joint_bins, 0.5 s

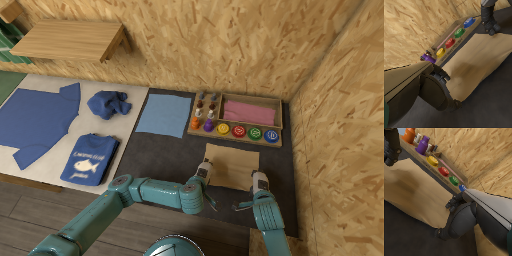R joints 49 25 -35 109 23 -87 32, 583 -157 41, 7 1 -100, 99 15 7, 60, tips 15 9 124, 21 85 125, 4 84 125. L joints 61 10 -61 106 9 -107 70, 531 29 40, 7 1 -100, -98 -18 -7, 60, tips 15 -10 124, 21 -85 125, 4 -84 126. Torso joints 214. Base. Camera 373 -38 781, 40 27 -88, 46 -89 -6

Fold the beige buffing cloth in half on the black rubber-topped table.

139 120 126 100 132 142 115 161 128 128 128 128 128 128 128 128 128 132 126 133 105 129 142 124 161 128 128 128 128 128 128 128 128 128 128 128 128 128
